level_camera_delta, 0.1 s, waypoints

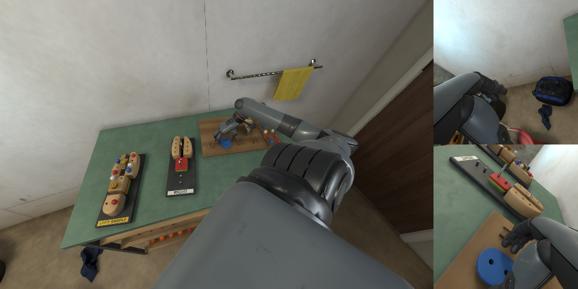R 50 589 523, 0 100 0, -99 0 -17, 64, tips 17 7 124, 27 87 125, 6 87 125, -13 40 67. L -559 273 -204, 0 100 0, 79 0 -61, 96, tips 17 13 122, 29 -106 123, 6 -107 125, -18 -107 121. Base. Head -52 50. Camera 630, 0 77 64, 100 0 0

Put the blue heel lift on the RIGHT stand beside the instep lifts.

R500512499500501500501t500500500i500500500m500500500r500500500 L500500501 B500500500 E503500
